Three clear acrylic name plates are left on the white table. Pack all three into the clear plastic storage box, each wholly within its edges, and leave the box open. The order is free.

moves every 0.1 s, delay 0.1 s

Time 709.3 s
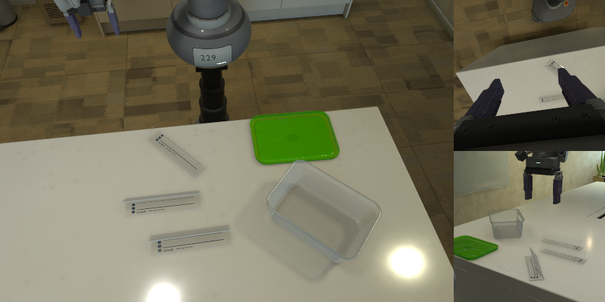C557 R405656450500600500599500513094e457563508

hold
R500502500
R500508500e500509500
R500518500e500518500
R500527500e500526500
R500533500e499529499
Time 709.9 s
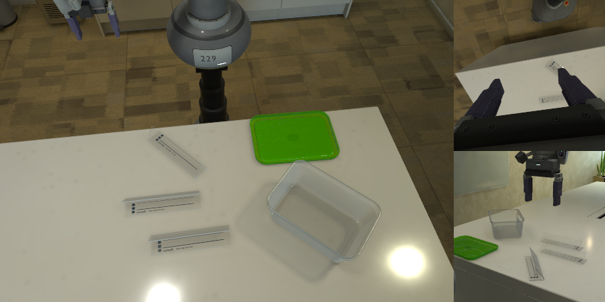C557 R405658450500600500599500513094e457566507

R500533500e499529499
R500531501e500528499
R500527501e500527500
R501526501e500527500
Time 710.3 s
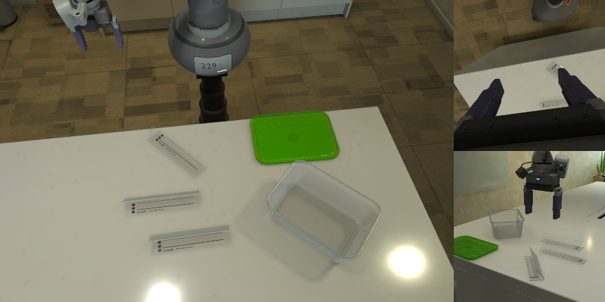C557 R405669450500600500599500513094e457575507

R501523500e501527501
R500517500e502523502
R500508500
hold
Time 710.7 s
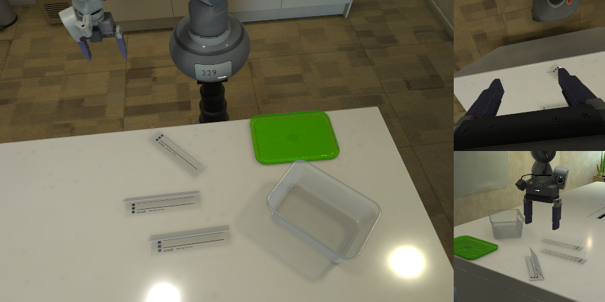C557 R405677450500600500599500513094e457584507

hold
hold
R507509494498496500494
R516518487495491499483
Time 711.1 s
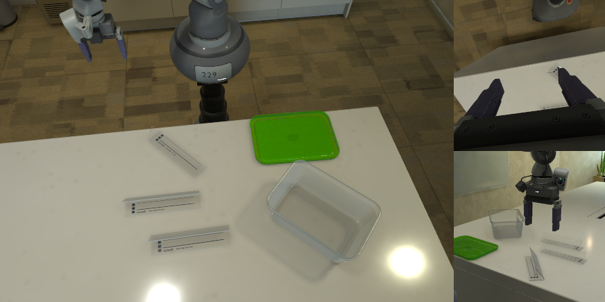C557 R405677450500600500599500513094e457585508

R528530477491484499500
R536539471488479499472
R542545467487476500500
R544547465486475501489
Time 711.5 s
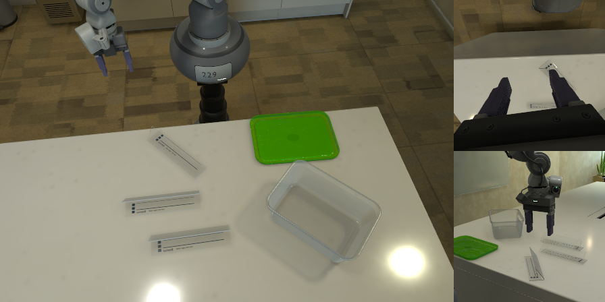C557 R414687443502600491595501530066e457586506

R545548464485475502500
R545547463484475502492
R545547464484476503500
R544547465484476504493
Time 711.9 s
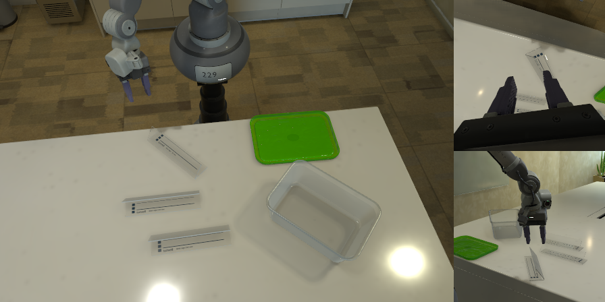C557 R428703431505597476583510555047e455588501

R541548466486479504500
R536548468487481504496
R526544474491487503500
R517536481494492502500
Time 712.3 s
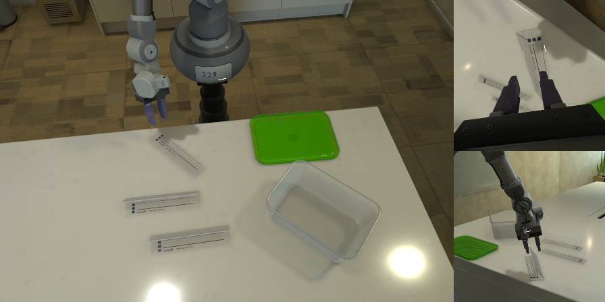C557 R441719420507593463567523571036e447595492

R509523489
hold
hold
R500501500499500500500
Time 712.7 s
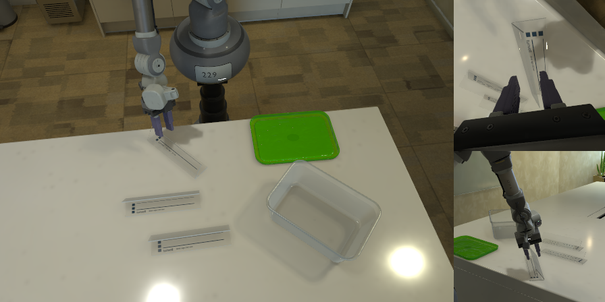C557 R444727416508591460563526573036e441601485

hold
hold
hold
R501509498
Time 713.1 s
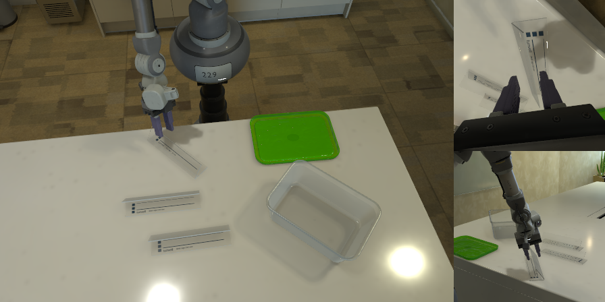C557 R444727416508591460563527573036e440602485

R502518496
R502524493
R502523491
R502518493
